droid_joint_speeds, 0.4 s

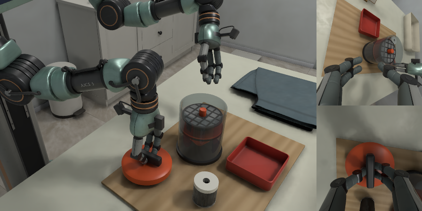R joints 23 -6 86 -6 -108 -79, 532 -198 858, 0 0 -100, 18 98 0, 11, tips 0 -12 145, 12 17 146, -12 16 146. L joints 37 -7 73 30 -95 88, 637 44 966, 18 -59 -79, -27 -80 54, 35, tips 0 28 145, 12 -24 145, -12 -24 145. Torso joints 756. Base. Camera 720 -687 1372, -25 78 -57, 95 30 0

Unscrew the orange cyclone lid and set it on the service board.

[-0.01, 0.01, -0.07, 0.01, 0.07, 0.02, 1.00, 0.000, -0.059, 0.038, 0.000, 0.055, 0.027, 0.000, 0.055, 0.027, 0.35, 0.01, -0.39, -0.12, -0.27, 0.50, 0.67, 0.000, 0.016, 0.004, 0.000, -0.017, 0.006, 0.000, -0.015, 0.005, 0.000, 0.000, 0.000, 0.000]
